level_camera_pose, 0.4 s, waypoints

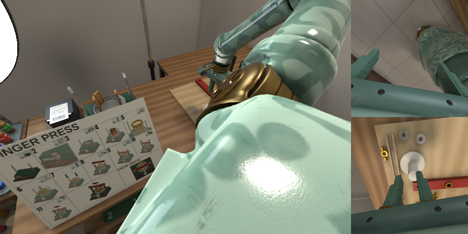R 176 438 505, 0 100 0, -59 -1 81, 26. L -243 626 -330, 1 100 0, 45 0 89, 110. Base. Head -63 51. Camera 1407, 0 77 63, 100 0 0
R544610376500600500441499581026 L439657168501600500545500589110 B500500500 E500500

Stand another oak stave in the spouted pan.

R573617378500600500453500588026
